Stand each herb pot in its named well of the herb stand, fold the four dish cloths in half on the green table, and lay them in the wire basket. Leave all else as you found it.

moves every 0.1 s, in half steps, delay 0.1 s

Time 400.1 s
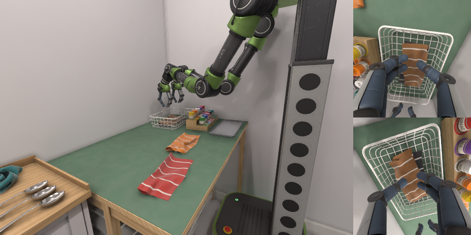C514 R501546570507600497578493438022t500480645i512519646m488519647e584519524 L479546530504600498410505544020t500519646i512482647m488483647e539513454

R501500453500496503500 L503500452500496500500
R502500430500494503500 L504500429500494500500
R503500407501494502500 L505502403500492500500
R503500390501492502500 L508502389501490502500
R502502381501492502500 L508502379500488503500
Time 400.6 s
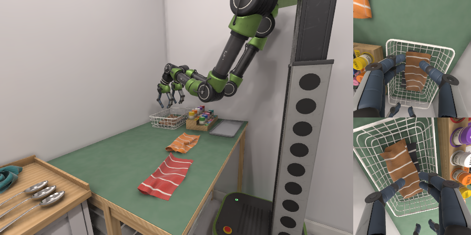C514 R501546557505600497580494441028t500477645i512522646m488522647e586521520 L480546518504600498409505541029t500523646i512478647m488478647e541518447

R502502378500492503500 L508502377500488503500
R503502380500492503500 L507502375498488501500
R503502380498492501500 L507502378500488500500
R505502379500490500500 L507502378500488500500
R503502380501490502500 L507502378498488501500
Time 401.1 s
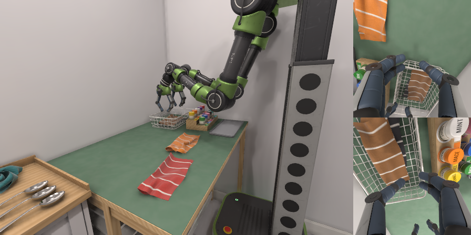C514 R501547532504600498584496446028t500477645i512522646m488522647e591525510 L481547492503600499405503532029t500523646i512478647m488478647e549526431

R503504380500490503500 L508504377498488501500
R503504380500492503500 L508504377498488501500
R503502380498492501500 L508504377498488501500
R505502379500492500500 L509502378498488501500
R503504380500490503500 L509504378498488501500
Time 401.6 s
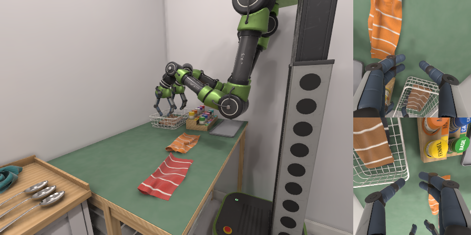C514 R501548507503600499587497451028t500477645i512522646m488522647e594526503 L482548466502600499403503524029t500523646i512478647m488478647e558530417

R505506382500490503500 L509506381500490503500
R507516392500492503500 L511516391500490503500
R510526407498492501500 L513526408498492501500
R512540428 L517540427498494501500
R514550444500496500500 L517548444
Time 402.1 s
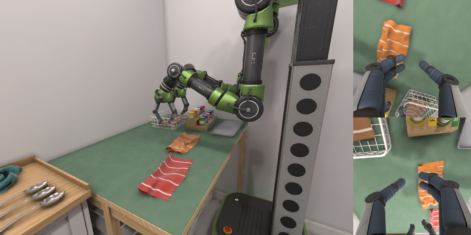C514 R502551484502600499590498457028t500477645i512522646m488522647e595526497 L484551443502600500401502517029t500523646i512478647m488478647e571531407

R516558457500498500500 L519558457
R517562466 L520562466
R518564470498498501500 L522566472500500500500
R519564475 L522564475
R517552478 L518552480
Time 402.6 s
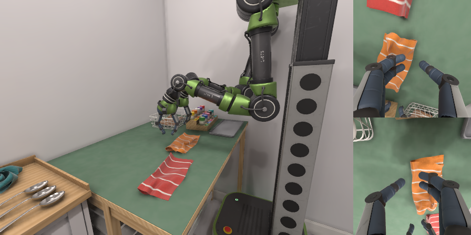C514 R506565475502600499591498459028t500477645i512522646m488522647e601527495 L488565434502600499401502516029t500523646i512478647m488478647e584530403

R511538485 L514536485
R509520491 L509520491
R505510497
hold
hold
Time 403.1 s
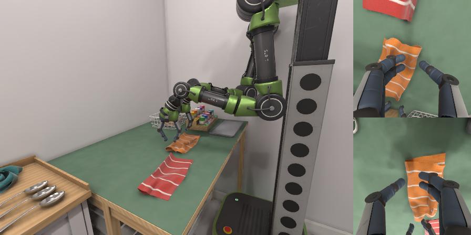C514 R507570473502600499591498459028t500477645i512522646m488522647e602528495 L490570432501600500401501516029t500523646i512478647m488478647e587529402

hold
hold
hold
L502498503
R502498503
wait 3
R503506500499500498500t500498500i500503500m500503500 L501506504499500498500t500502500i500498500m500497500
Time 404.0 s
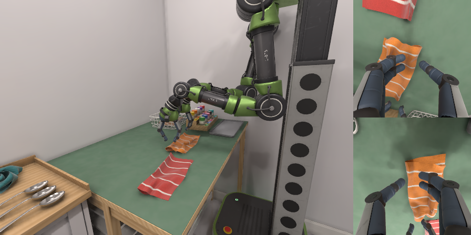C514 R507570473502600499591498459028t500477645i512522646m488522647e603528495 L490570432501600499401502516029t500523646i512478647m488478647e587529402

R501516502499502496500 L500514507499500496500
R500524503498502494500t500498500 L500524510m500498500
R500528503i500501500 L499528508501502494500
R500528503498502497500 L500530507
R501528502 L501526504
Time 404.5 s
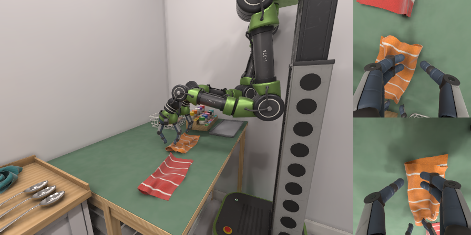C514 R507575473505600498591495458033t500475645i512525646m488525647e601528495 L489575434505600499402505517033t500525646i512476647m488476647e585530403

R501524502 L503524500
R503524500 L503522500
R503522500 L503522500
R503520500 L503520500
R503514500 L502514499
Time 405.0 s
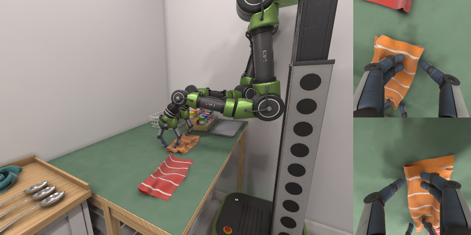C514 R507580473505600498590494458033t500474645i512525646m488525647e601528495 L489580434505600499402505517033t500525646i512476647m488476647e585529402

hold
hold
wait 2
Rt500504500i500496500m500495500 Lt500495500i500505500m500505500
Rt500505500i500495500m500494500 Li500506500
Lt500494500m500506500
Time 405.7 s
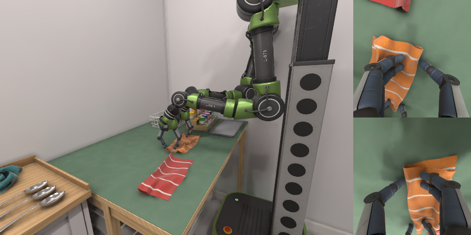C514 R507581474505600498590495457028t500476645i512522646m488521647e602528496 L489581434505600500402505517028t500523646i512479647m488479647e585529402

Rt500505500i500495500m500494500 Lt500494500i500506500m500506500
Rt500505500i500495500m500494500 Lt500494500i500506500m500506500
Rt500505500i500495500m500494500 Lt500493500i500506500m500506500
Rt500505500i500495500m500494500 Lt500493500i500506500m500506500
Rt500505500i500495500m500494500 Lt500493499i500506499m500506499
